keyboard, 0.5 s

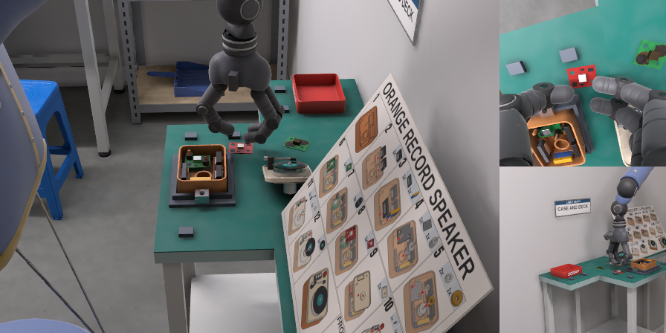R -16 670 1015, 0 100 0, 97 0 -25, 21, tips 0 -23 158, 15 21 160, -15 21 160. Camera 1505, 0 59 81, 100 0 0

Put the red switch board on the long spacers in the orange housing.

> f28 e3 x1
